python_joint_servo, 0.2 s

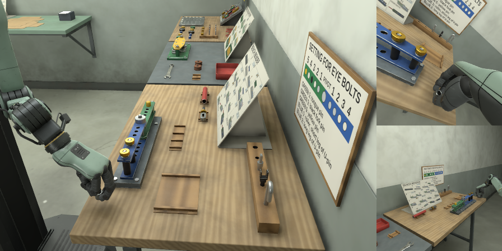R joints 48 -5 117 23 -82 -37, 430 -250 48, 0 -1 -100, 99 -15 1, 12, tips 19 40 149, 31 70 151, 8 74 150, -13 50 69. Torso joints 740. Base. Camera 750 -856 626, -10 86 -50, 99 11 -1
arm.servo_j([0.839, -0.082, 2.035, 0.398, -1.431, -0.645])
arm.gripper.move(0.012)
arm.move_thumb(0.019, 0.040, 0.149)
arm.move_index(0.031, 0.070, 0.151)
arm.move_middle(0.008, 0.074, 0.150)
arm.move_ring(-0.013, 0.050, 0.069)
torso.move(0.740)
base.move(0.000, 0.000, 0.000)

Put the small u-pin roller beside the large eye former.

arm.servo_j([0.776, -0.137, 2.162, 0.376, -1.486, -0.586])
arm.gripper.move(0.000)
arm.move_thumb(0.020, 0.051, 0.146)
arm.move_index(0.030, 0.064, 0.149)
arm.move_middle(0.007, 0.069, 0.148)
arm.move_ring(-0.013, 0.051, 0.068)
